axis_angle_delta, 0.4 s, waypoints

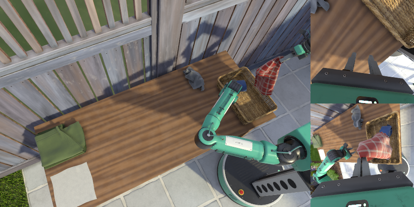R 507 -39 1313, 23 46 -86, 0 -88 -47, 2. L 508 255 1001, 0 0 -100, -86 -51 0, 36. Base. Camera 136 956 2326, 39 -19 -90, -43 -90 1

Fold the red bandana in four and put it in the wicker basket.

right position: 0.6 -0.1 1.9; rotation: 0.78 -0.59 -0.19 2.1; gripper: 0.2
left position: 0.0 0.1 0.0; rotation: -0.59 -0.32 -0.74 0.4
base: 0.0 0.0 0.0
